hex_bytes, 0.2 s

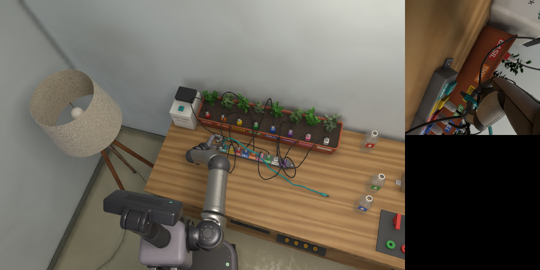R -117 1584 746, 91 41 2, -2 0 100, 1, tips 15 29 90, 16 48 91, 6 37 53, -8 36 47. Base. Camera 2460, -13 89 45, 99 15 0

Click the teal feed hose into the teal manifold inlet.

84680682C80270F803FEA800800800800800800800800800800800800800800800
